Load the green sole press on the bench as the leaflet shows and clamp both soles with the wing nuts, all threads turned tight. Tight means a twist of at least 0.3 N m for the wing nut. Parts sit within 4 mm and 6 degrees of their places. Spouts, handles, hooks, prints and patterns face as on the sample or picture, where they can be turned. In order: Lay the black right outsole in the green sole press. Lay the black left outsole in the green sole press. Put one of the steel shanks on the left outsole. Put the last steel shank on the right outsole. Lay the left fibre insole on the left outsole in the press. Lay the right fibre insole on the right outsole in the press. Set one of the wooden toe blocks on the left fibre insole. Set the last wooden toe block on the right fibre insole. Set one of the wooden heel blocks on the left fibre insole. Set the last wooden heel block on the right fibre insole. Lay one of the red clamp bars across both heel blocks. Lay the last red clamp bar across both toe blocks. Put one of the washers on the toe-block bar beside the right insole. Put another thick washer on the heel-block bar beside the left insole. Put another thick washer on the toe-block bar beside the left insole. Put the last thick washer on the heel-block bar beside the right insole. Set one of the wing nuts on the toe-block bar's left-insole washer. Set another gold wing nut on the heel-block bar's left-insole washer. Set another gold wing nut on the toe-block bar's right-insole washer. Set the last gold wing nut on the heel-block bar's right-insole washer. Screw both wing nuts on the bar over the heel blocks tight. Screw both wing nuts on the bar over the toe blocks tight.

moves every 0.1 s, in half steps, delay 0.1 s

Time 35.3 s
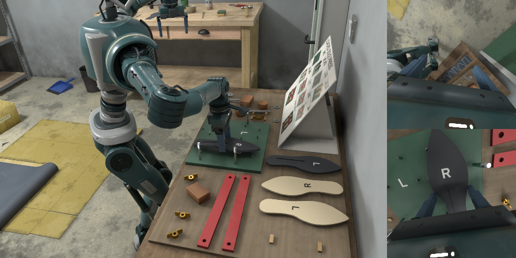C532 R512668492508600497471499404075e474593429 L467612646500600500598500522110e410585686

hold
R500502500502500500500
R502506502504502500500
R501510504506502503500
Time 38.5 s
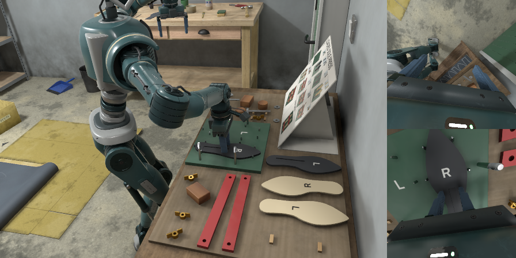C532 R512672492506600501471502404035e475594429 L467612646500600500598500522110e410585686

hold
R500500500500500500497
hold
R500500500500500500497
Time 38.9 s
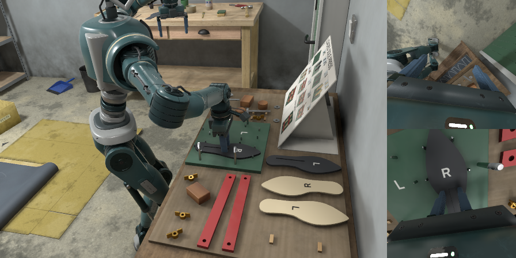C532 R512672492506600501471502404029e475594429 L467612646500600500598500522110e410585686

hold
R500500500500500500497
hold
R500500500500500500497
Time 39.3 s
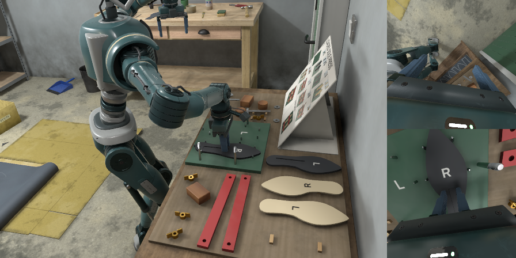C532 R512672492506600501471502404023e475594429 L467612646500600500598500522110e410585686

hold
R500500500500500500497
hold
R500500500500500500497
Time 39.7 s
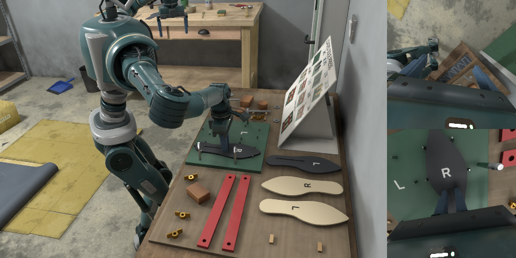C532 R512672492506600501471502404017e475594429 L467612646500600500598500522110e410585686

hold
R500500500500500500497
hold
R500500500500500500497
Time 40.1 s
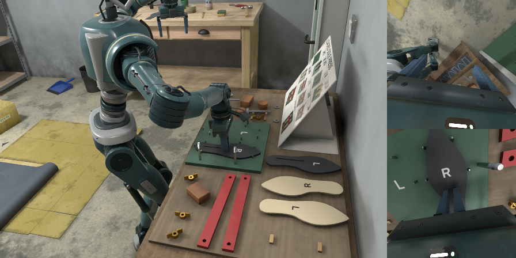C532 R512672492506600501471502404011e475594429 L467612646500600500598500522110e410585686

hold
R500500500500500500497
R500496500500500500540 L502500502
R500484500500500500540 L503500510
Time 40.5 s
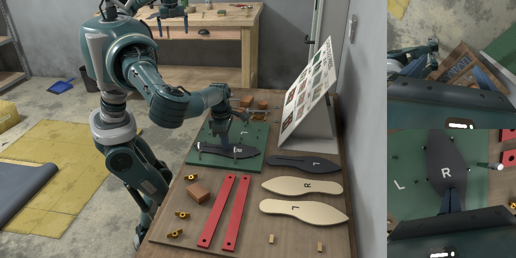C532 R512672492506600501471502404000e475594429 L467612646500600500598500522110e410585686

R500466500500500500540 L505500521
R498444500500500500540 L510500533
R502428498500500500540 L511500540
R519428492500500500540 L510500533
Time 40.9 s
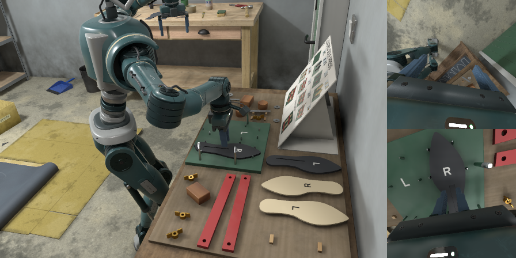C532 R512663492507600501471503404031e472593428 L469612651500600500598500522110e408586686

R540438485500500502540 L507500521
R572460471500500504540
R600482460500500504535 L502500502
R619498454499500506500
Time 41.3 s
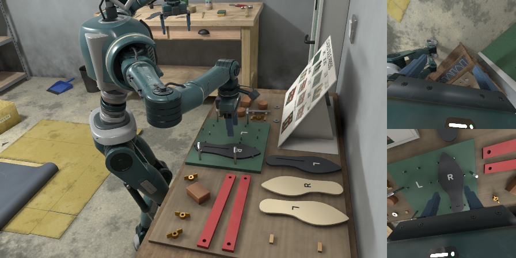C532 R524652488505600501471502404067e476592429 L470612655500600500598500522110e408586686

R627510451499500506500
R629530450500500504500 L500500500
R627550449500500504500e575496548 Le498500500
R619564452
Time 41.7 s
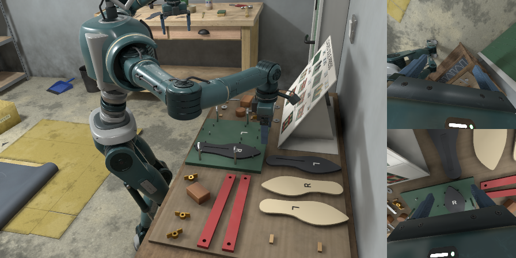C532 R552656477500600501471501404089e491591438 L470612655500600500598500522110e408586686

R606564459498500500500
R572554471498500502500
R542534483
R517516492
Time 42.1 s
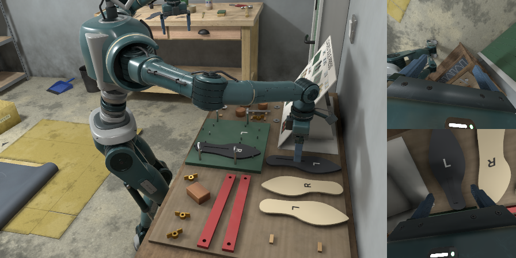C532 R571667470498600500470500404089e503594449 L470612655500600500598500522110e408586686

hold
hold
R500506498
R502514498
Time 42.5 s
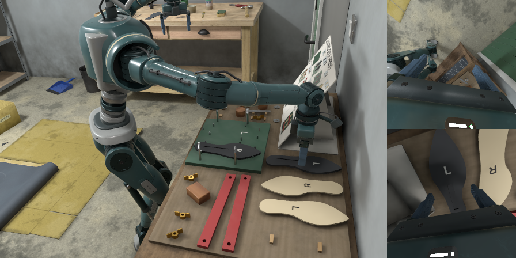C532 R572669469498600500471499404089e503594449 L470612655500600500598500522110e408586686

R502524500
R500530500
R500530498500500498500
R500526498
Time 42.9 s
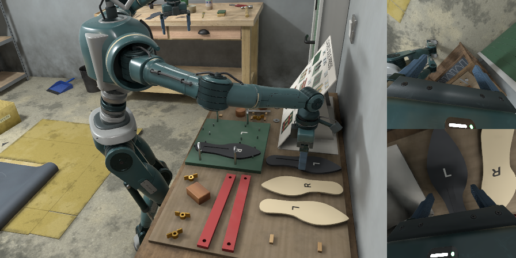C532 R573674469499600500471499404089e504596450 L470612655500600500598500522110e408586686

R500520500
R500512500
hold
hold
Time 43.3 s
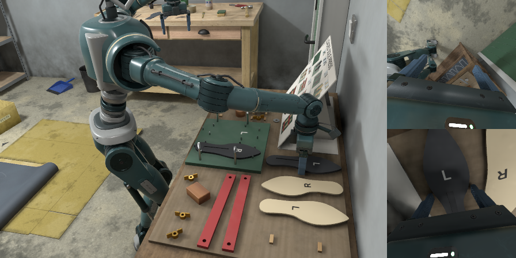C532 R573678468499600500470500404089e504598450 L470612655500600500598500522110e408586686

hold
R500500500500500500497
hold
R500500500500500500497
hold
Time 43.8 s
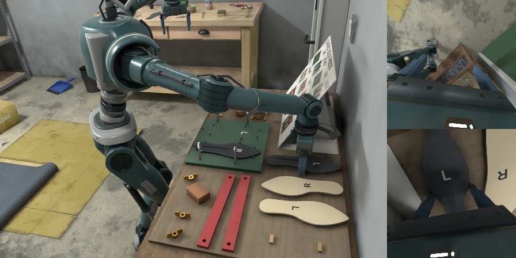C532 R573678469499600500470500404083e504598450 L470612655500600500598500522110e408586686

R500500500500500500497
hold
R500500500500500500497
hold
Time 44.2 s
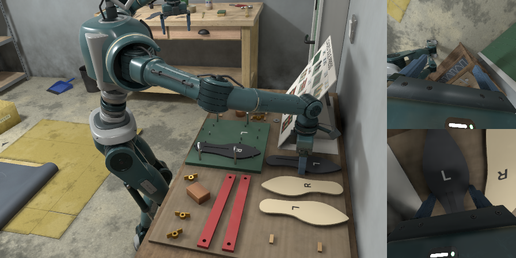C532 R573678469499600500470500404077e504598450 L470612655500600500598500522110e408586686

R500500500500500500497
hold
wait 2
R498492500
R496480500
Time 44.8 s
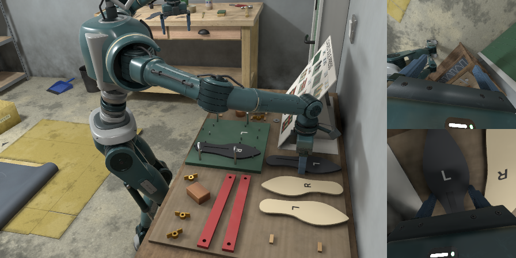C532 R572677469499600500470500404077e504597450 L470612655500600500598500522110e408586686

R484460500
R464436502
R440430509
R419438518
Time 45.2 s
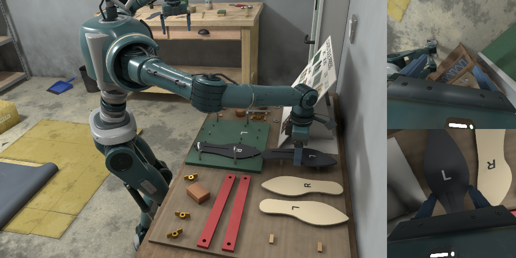C532 R565665469499600500470500404077e497593442 L470612655500600500598500522110e408586686

R407456533
R407480547
R411496566
R415502582500498502500
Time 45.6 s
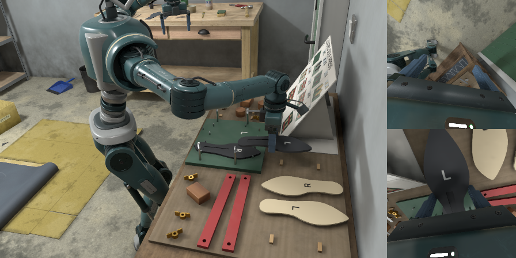C532 R545660479500600500470500404077e486592434 L470612655500600500598500522110e408586686

R423504599
R427510616e537496523
R432524627e561498542
R444538628e577504560
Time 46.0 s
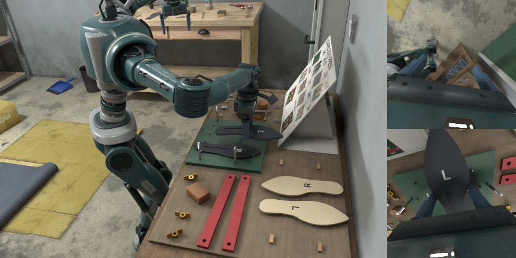C532 R529662504499600500471499404077e493592439 L470612655500600500598500522110e407586686

R458544612
R472534581
R484520544
R494508517
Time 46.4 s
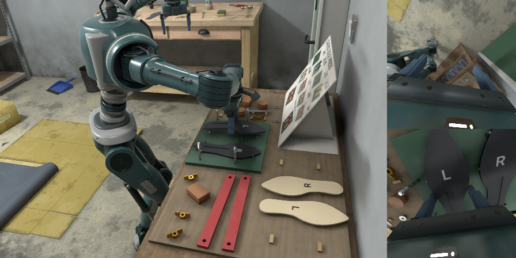C532 R522669522499600499471499404076e506594451 L470612655500600500598500522110e408586686

hold
hold
hold
R502502498500500498500
R504506499499500496500
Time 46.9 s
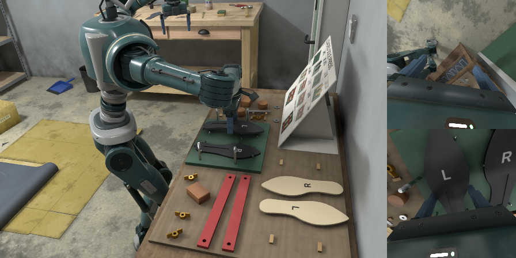C532 R522670522500600500471500404076e506595451 L470612655500600500598500522110e408586686

R502510498499500496500
R500512500
R500512500
R500510500
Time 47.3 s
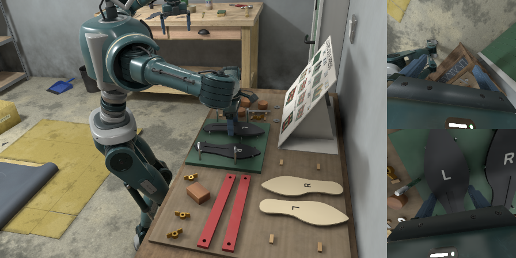C532 R522672522501600499471500404076e506596452 L470612655500600500598500522110e408586686

R500510500
R500510500
R500512500
R500512500
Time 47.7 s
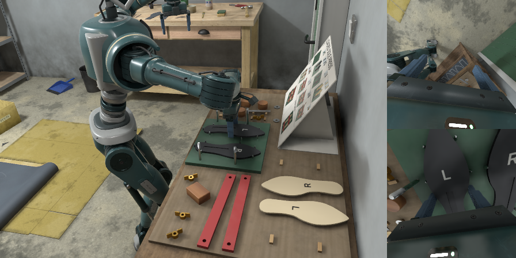C532 R522675522501600499471500404076e506597452 L470612655500600500598500522110e408586686

R500510500
R500500500
hold
hold
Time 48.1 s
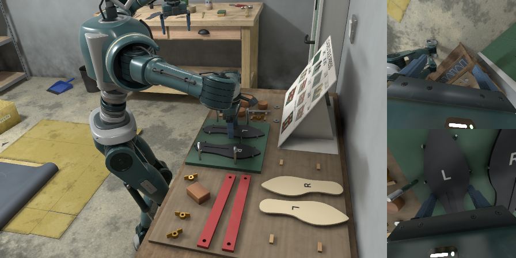C532 R522675522501600499471499404076e506597452 L470612655500600500598500522110e408586686

hold
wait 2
R502500500500500500510
hold
hold
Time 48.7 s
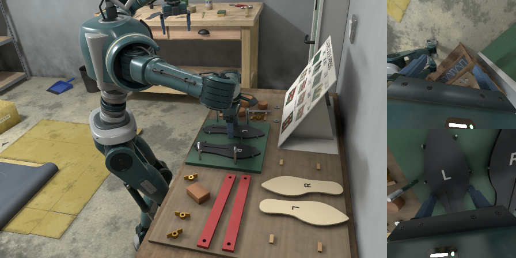C532 R522675522501600499471499404086e506597452 L470612655500600500598500522110e408586686

hold
R500498500
R498488500
R498474500
R499452506
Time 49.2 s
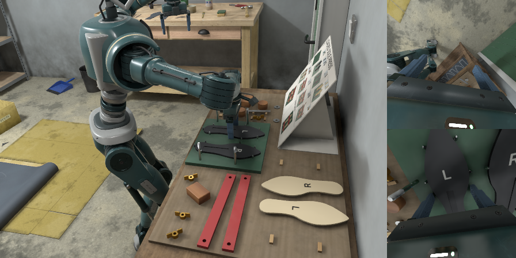C532 R522673522501600499471499404086e506596452 L470612655500600500598500522110e408586686

R500434516
R501438540
R508454565
R520474585
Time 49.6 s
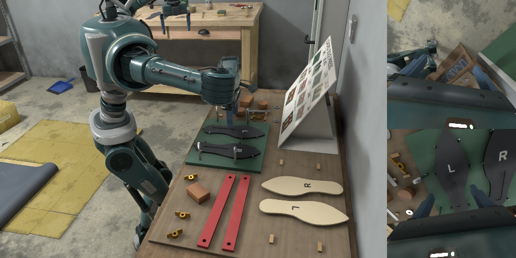C532 R522661528501600499471500404086e510592458 L470612655500600500598500522110e408586686

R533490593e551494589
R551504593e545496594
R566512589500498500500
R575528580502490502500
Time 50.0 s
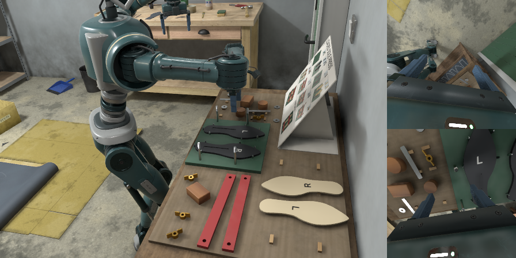C532 R531660548501600498471499404086e520592478 L470612655500600500598500522110e408586686

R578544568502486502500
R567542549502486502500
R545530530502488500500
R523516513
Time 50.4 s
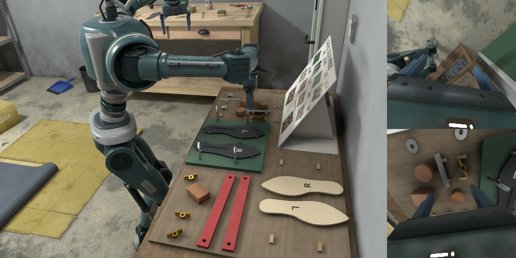C532 R546667562499600499480499402086e523597493 L470612655500600500598500522110e408586686

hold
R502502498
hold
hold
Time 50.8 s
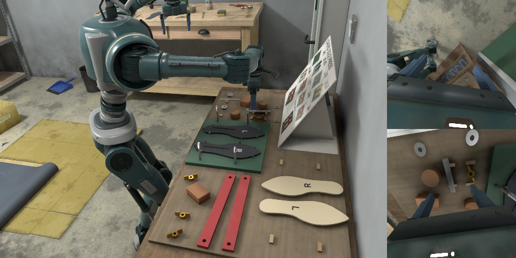C532 R548669562500600500482499402086e523598493 L470612655500600500598500522110e408586686

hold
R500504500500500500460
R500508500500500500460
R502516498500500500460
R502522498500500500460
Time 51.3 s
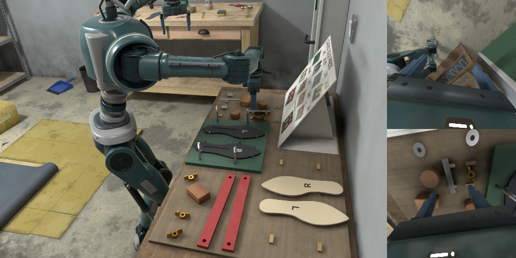C532 R548671562500600500482500402067e523599494 L470612655500600500598500522110e408586686

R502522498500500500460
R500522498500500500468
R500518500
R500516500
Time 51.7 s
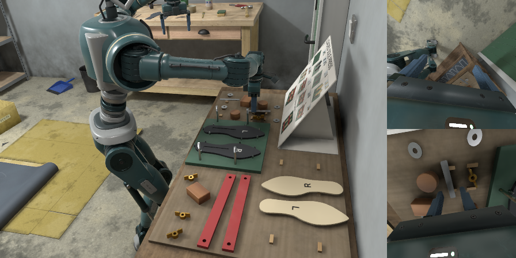C532 R548675562499600500482499402031e523601494 L470612655500600500598500522110e408586686

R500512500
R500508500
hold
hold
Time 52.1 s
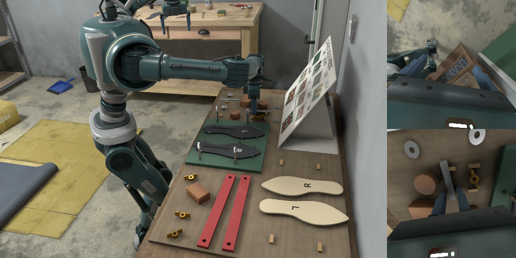C532 R548677562500600500482500402026e523602494 L470612655500600500598500522110e408586686

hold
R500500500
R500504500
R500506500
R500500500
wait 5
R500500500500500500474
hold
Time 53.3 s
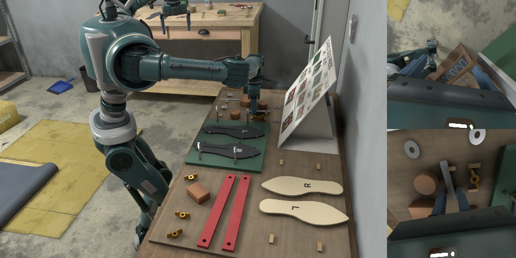C532 R548677562500600500482500402026e523602494 L470612655500600500598500522110e408586686

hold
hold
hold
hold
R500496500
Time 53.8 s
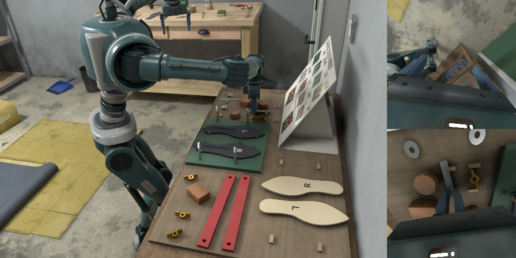C532 R548677562500600500482500402013e523602494 L470612655500600500598500522110e408586686

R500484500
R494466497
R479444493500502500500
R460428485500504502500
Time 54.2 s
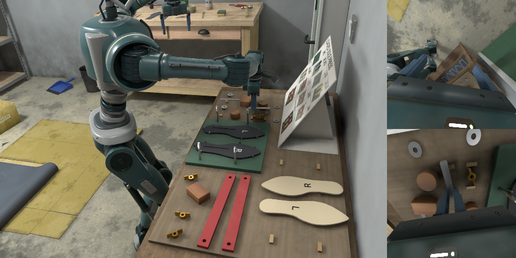C532 R546670561500600500481500402013e523598492 L470612655500600500598500522110e408586686

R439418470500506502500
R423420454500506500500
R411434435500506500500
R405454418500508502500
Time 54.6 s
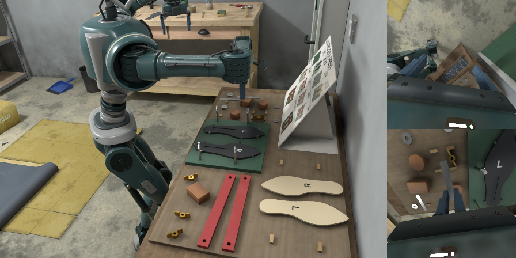C532 R530653552500600500477500403013e520590477 L470612655500600500598500522110e408586686

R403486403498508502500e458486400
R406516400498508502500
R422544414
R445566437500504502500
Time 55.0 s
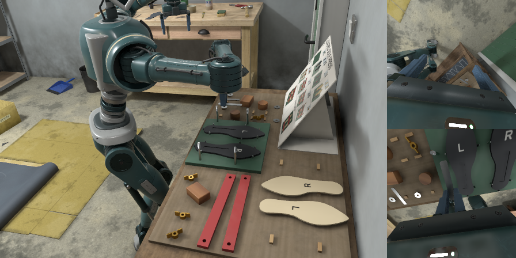C532 R511655532500600500472500404013e510591457 L470612655500600500598500522110e408586686

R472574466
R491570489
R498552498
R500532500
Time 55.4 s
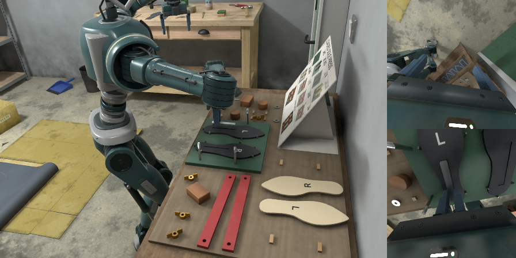C532 R507669527499600500471500404013e507597454 L470612655500600500598500522110e408586686

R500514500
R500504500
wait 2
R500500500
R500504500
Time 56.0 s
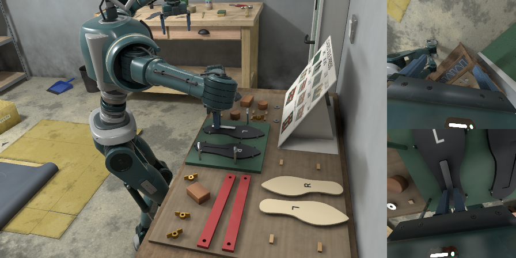C532 R507671527499600500471500404013e507598454 L470612655500600500598500522110e408586686

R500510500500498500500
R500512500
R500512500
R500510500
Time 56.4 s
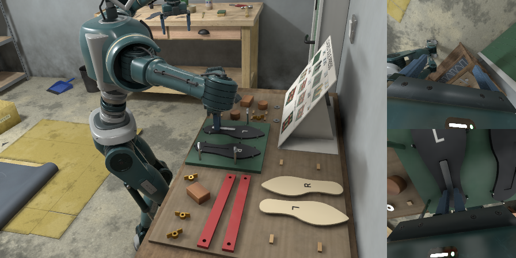C532 R507674527499600500472500404013e508599454 L470612655500600500598500522110e408586686

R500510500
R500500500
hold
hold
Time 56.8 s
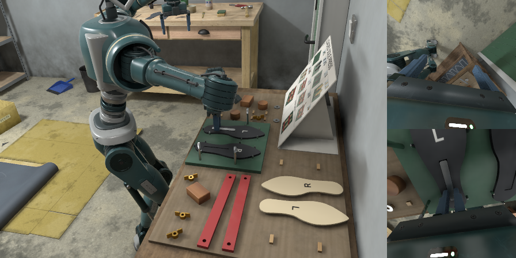C532 R507674527499600500472500404013e508599454 L470612655500600500598500522110e408586686

hold
hold
hold
R502500500500500500513
hold
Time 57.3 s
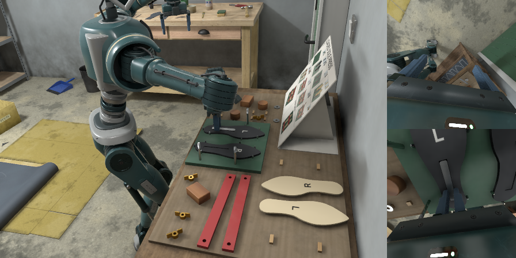C532 R507673527499600500472500404017e508599454 L470612655500600500598500522110e408586686

hold
hold
R500492500
R500480500
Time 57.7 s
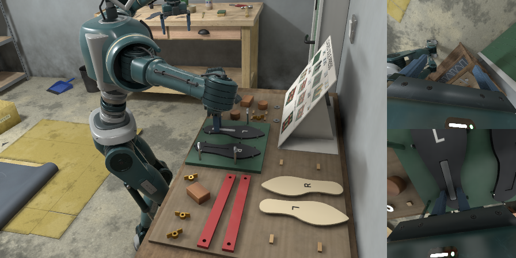C532 R507673527499600500472500404026e508599454 L470612655500600500598500522110e408586686

R500460500
R498436500
R501424506
R507424521
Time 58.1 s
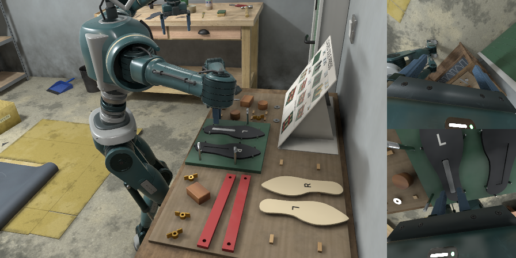C532 R508660528499600500472500404026e507594453 L470612655500600500598500522110e408586686

R516440546
R529462576500498500500e549478575 Le500502500
R538482597500496500500e554486597
R543494610e550490613
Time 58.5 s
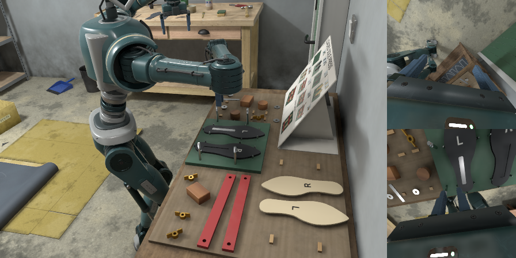C532 R513651543499600500473500404026e516590468 L470612655500600500598500522110e408587686

R544504616500496500500e542498616
R546512617500496500500
R546530617
R548554619502498500500
